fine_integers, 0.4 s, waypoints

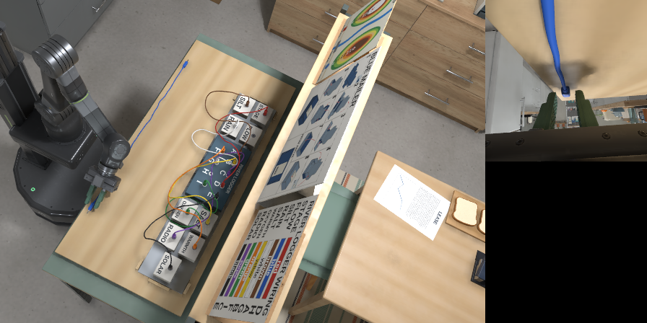R 386 -275 36, -1 -82 -58, 100 -1 0, 26. Base. Camera 859 -644 1667, -4 43 -90, 90 41 16
38607,-27537,3588,16546,16446,-8601,2580,0,0,0

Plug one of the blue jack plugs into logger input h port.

38608,-27509,3621,16537,16448,-8602,0,-15,0,-3
